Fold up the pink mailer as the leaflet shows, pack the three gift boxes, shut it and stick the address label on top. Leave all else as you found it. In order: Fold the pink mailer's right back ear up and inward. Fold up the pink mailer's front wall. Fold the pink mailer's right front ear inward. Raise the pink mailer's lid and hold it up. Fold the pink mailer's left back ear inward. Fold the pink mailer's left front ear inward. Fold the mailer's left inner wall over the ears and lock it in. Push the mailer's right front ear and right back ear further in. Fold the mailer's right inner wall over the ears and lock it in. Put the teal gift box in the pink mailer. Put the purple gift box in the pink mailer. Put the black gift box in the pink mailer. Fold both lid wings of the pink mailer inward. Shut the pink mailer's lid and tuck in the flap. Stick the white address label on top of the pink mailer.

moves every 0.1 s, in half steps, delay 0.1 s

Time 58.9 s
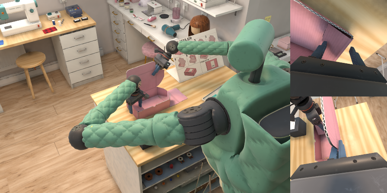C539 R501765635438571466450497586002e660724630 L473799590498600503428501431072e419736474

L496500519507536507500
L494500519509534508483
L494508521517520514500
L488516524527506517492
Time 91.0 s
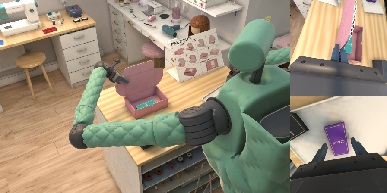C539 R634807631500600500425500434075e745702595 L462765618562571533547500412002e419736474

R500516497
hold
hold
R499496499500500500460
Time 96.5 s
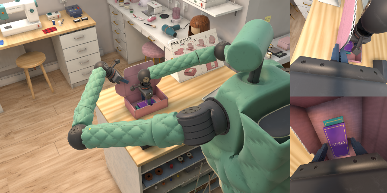C539 R490798610500600500452500588074e614716627 L461765618563571533547500412002e419736473

R560428506500496500500e549464518
R585458514500494500500e570478519
R604486518500494500500e588494517
R611500516500492500500e597500514
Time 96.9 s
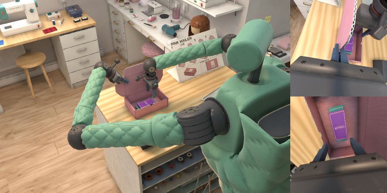C539 R504786612500600501449500586070e631709632 L461765618562571533547500412002e419736473

R608500516499492499500e595498509
R607500518499492499500e589500504
R610500517499492499500e598498501
R611500516500492500500
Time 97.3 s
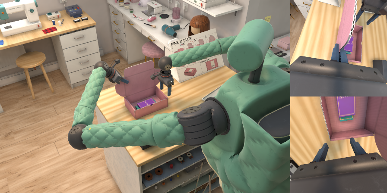C539 R527786616500600500444500583070e654708633 L461765618563571533547500412002e419736473

R611500516500492500500
R609500515499492499500
R610500517499494499500e597494484
R611498519500494500500e598488480
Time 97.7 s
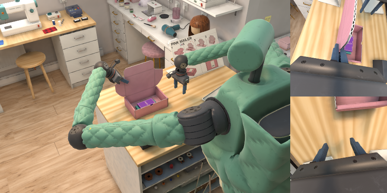C539 R551787620500600500439500580070e678706630 L461765618562571533547500412002e419736473

R608498516500492500500
R609500515499492499500
R611500516499492499500
R610500517501492499500e593492461
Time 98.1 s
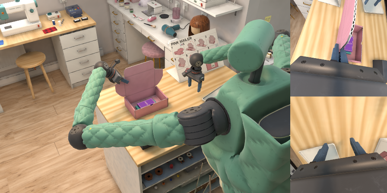C539 R575787624500600500435500576070e702704623 L461765618562571533547500412002e419736473

R608500516501492499500e588488459
R608498516500492500500e583488455
R608498516500492500500e585488450
R607498515500492500500
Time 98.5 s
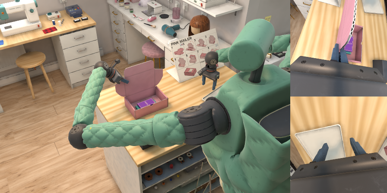C539 R599787628500600500430500572070e724701612 L461765618562571533547500412002e419736473

R609500515499492499500
R608500516499494499500
R608498516500494500500
R607498515501492499500
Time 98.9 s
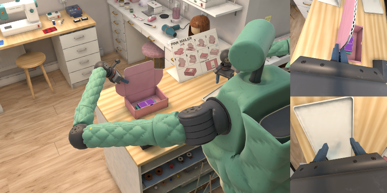C539 R623788632500600499427500568070e743699596 L462765618562571533547500412002e419736474

R608498516501492499500
R605498516500492500500
R604498515500492500500
R605498516501492499500
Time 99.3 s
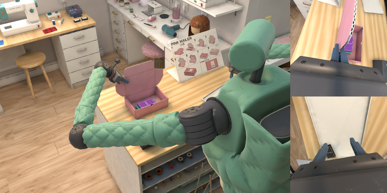C539 R647788636500600500422500563070e758696580 L462765618562571533547500412002e419736474

R604502515501494499500
R588522511500494500500
R570540508
R535530503501498499500
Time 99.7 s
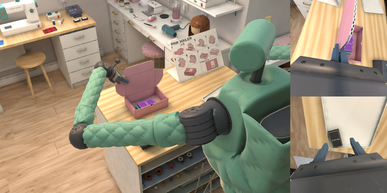C539 R668792639499600500419500559070e766695569 L462765618562571533547500412002e419736474

R510508501501498499500
R499498499
hold
R501500499500500500491
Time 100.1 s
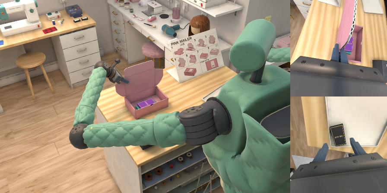C539 R671795640500600500419500558070e766694568 L462765618563571533547500412002e419736474

R510526512
R518554525500498500500
R516560521
R507548507
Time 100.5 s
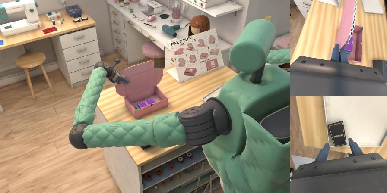C539 R673803643500600500418500557061e764696572 L462765618562571533547500412002e419736474

R501524499
hold
R500496497
R500496497500500500460
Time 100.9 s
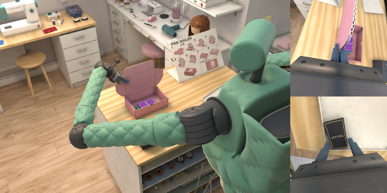C539 R674808644500600500418500557061e763697573 L462765618562571533547500412002e419736474

R499496499500500500460
R499496499500500500460
R500496497500500500490
R500496497501500499490
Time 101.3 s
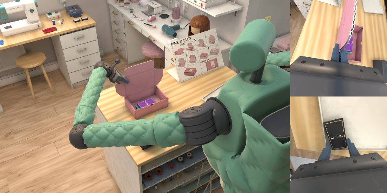C539 R674808644500600499418500557048e763697573 L462765618562571533547500412002e419736474

R500496497501500499490
hold
hold
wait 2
R499460499
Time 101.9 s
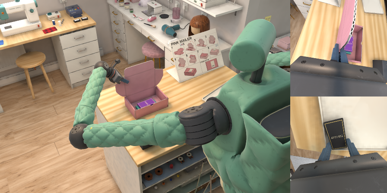C539 R674808644500600500418500557048e763697573 L462765618562571533547500412002e419736474

R497422497
R481410494
R459420489500502500500
R427448487500506500500
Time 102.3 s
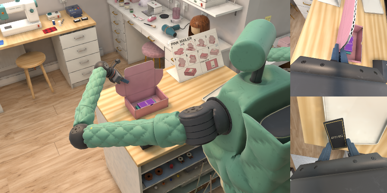C539 R670792643500600500418500558048e765695570 L462765618562571533547500412002e419736473

R402474482499508501500e454510567 Le505504513
R390488480499508501500
R383488479500508500500
R386490476500508500500
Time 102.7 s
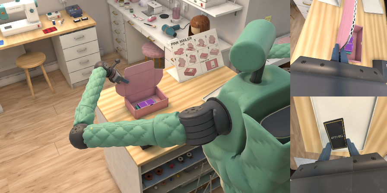C539 R647788640500600500422500563048e755697583 L462765618563571533547499412002e419736474

R389492476500508500500
R390492477500508500500e419510583
R392492478500508500500e416508581
R393490480501508501500e413512575
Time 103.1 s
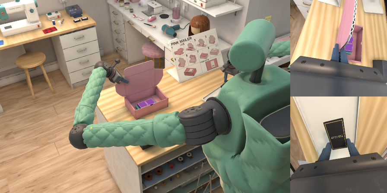C539 R623787635501600500426501568048e740699599 L462765618562571533547500412002e419736474

R395492478501508501500e412512571
R393490480499508501500e405512570
R392490478500508500500e398512569
R395492478500508500500e399514561
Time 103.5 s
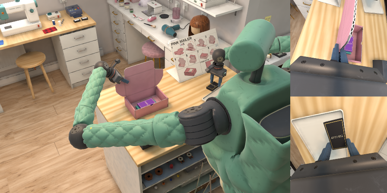C539 R600786631501600500431500572048e721701613 L462765618562571533547500412002e419736474

R390492477501508501500e390514559
R389492478501508501500e389510555
R390490480500508500500
R395490478499508501500
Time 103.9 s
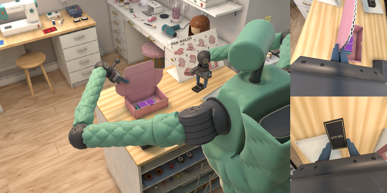C539 R576785627501600500435500576048e699702624 L462765618562571533547500412002e419736474

R393492477501508501500
R392492478501508501500e382512532
R395492481500508500500e385510527
R393492480500508500500e382512521
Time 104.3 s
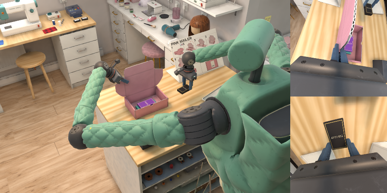C539 R552784622501600500440500580048e676704631 L461765618563571533547500412002e419736473

R392492478501508501500e382514515
R395492478500508503500e384514510
R397494478499508501500e388510505
R395492481500508500500
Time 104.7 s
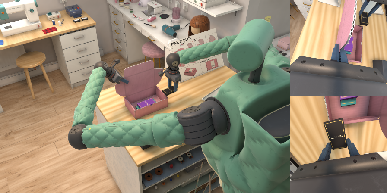C539 R528783618500600499445501584048e652706634 L461765618563570533547500412002e419736473

R392490481501508501500
R396492480501508501500
R399494479501508501500e386512484
R410510482501506501500e397518481
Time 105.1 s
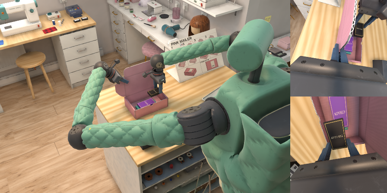C539 R504782614501600500451501587048e628707632 L461765618563570533547500412002e419736473

R429532485500504503500e417526480
R462556491e450540483
R491568497
R504564501
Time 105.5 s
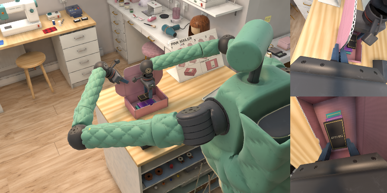C539 R494793612500600500452500588048e617713629 L461765618563570533547500412002e419736473

R506544500500502500518
R503520500
hold
R503498497
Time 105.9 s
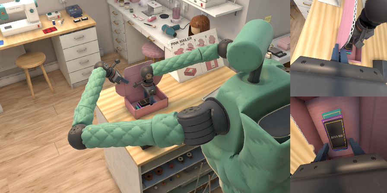C539 R494800612500600500453500588066e617717628 L461765618563571533547500412002e419736473

R504490498
R504456501
R507418504500500503500e504466507
R522408515496500510500e534468513
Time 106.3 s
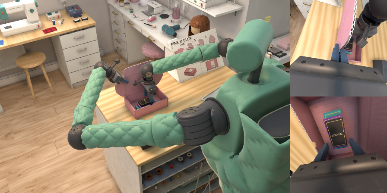C539 R494791612499600500453500588066e619712629 L461765618563571533547500412002e419736473

R541422527491500519500e570486516
R558438540487500526500e598504515
R565446550484498529500e614516510
R567456549483498530500e612522503
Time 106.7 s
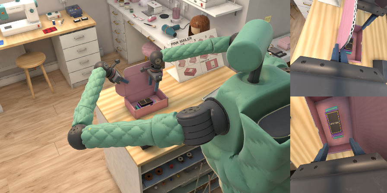C539 R505777620482598491452499588066e641710633 L461765618562571533547500412002e419736473

R567454549483500530500
R564454549484500532500
R558456552484500532494
R551462556483500530500
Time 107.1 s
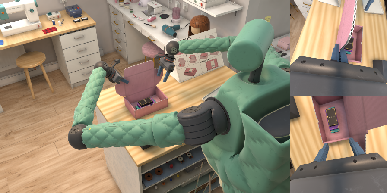C539 R518767632460589479453499588065e667715631 L461765618562571533547500412002e419736473

R539468561484500532500
R524474569484500532500e535536486
R511480576484500532500e514540488
R503482579484500532500e495546490
